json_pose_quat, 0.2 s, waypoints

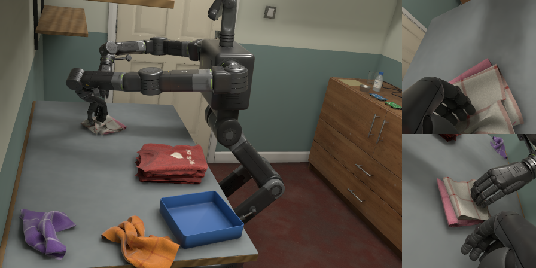R 497 -223 88, 1 6 -100, 17 98 6, 20, tips 15 30 125, 21 64 125, 4 64 125, -12 65 122, -27 67 110. L 545 4 42, 4 4 -100, 78 63 5, 37, tips 15 -21 124, 21 -73 125, 4 -73 125, -12 -73 122, -28 -76 109. Base. Camera 586 1742 784, -26 -88 -40, -96 23 13
{"right": {"position": [0.497, -0.223, 0.088], "rotation": [0.002, 0.088, 0.996, 0.030], "gripper": 0.020, "thumb": [0.015, 0.030, 0.125], "index": [0.021, 0.064, 0.125], "middle": [0.004, 0.064, 0.125], "ring": [-0.012, 0.065, 0.122], "little": [-0.027, 0.067, 0.110]}, "left": {"position": [0.545, 0.004, 0.042], "rotation": [0.008, 0.431, 0.902, 0.024], "gripper": 0.037, "thumb": [0.015, -0.021, 0.124], "index": [0.021, -0.073, 0.125], "middle": [0.004, -0.073, 0.125], "ring": [-0.012, -0.073, 0.122], "little": [-0.028, -0.076, 0.109]}, "base": [0.000, 0.000, 0.000]}

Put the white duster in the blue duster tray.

{"right": {"position": [0.498, -0.222, 0.088], "rotation": [0.002, 0.092, 0.995, 0.028], "index": [0.021, 0.065, 0.125]}, "left": {"position": [0.545, 0.003, 0.045], "rotation": [0.008, 0.427, 0.904, 0.024], "gripper": 0.044, "thumb": [0.015, -0.017, 0.124], "index": [0.021, -0.076, 0.125], "middle": [0.004, -0.076, 0.125], "ring": [-0.012, -0.077, 0.122], "little": [-0.028, -0.079, 0.109]}}
